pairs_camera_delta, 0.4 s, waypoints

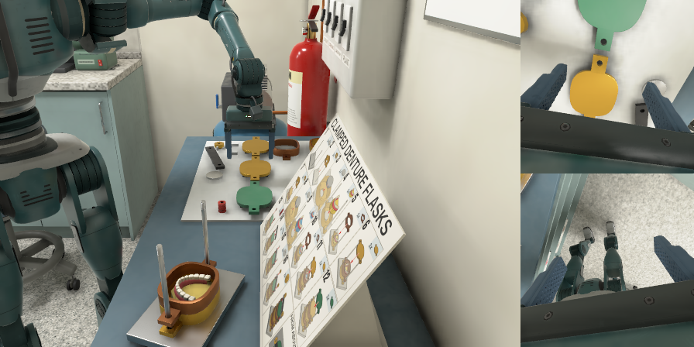R -446 -99 493, 0 90 43, -76 28 -58, 110. L -26 -51 1069, 0 91 41, -100 -1 2, 96. Base. Camera 1347, 0 -90 -43

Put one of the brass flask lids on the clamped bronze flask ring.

R: position x=+0 y=+0 z=+0 | L: position x=+13 y=-5 z=+67 rotation rx=+0.0 ry=-1.7 rz=-0.8 | base forward=+0 left=+0 turn_left=+0.0
